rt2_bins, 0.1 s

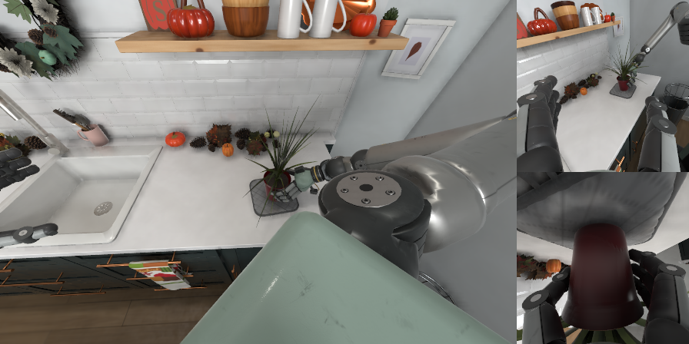R 335 -425 984, 68 47 -57, -57 82 -1, 82, tips 0 -52 145, 23 44 147, 0 47 147, -23 46 147. L 489 70 1296, -4 -99 -16, -96 8 -26, 126, tips 0 76 145, 23 -74 147, 0 -74 147, -23 -74 147. Camera 107 -61 1525, 46 -50 -74, -74 -67 0

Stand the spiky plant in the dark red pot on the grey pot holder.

0 128 128 127 128 128 128 119 128 128 128 128 128 128 128 128 128 128 128 128 128 128 128 128 128 128 0 128 128 128 128 128 128 128 128 128 128 128 128
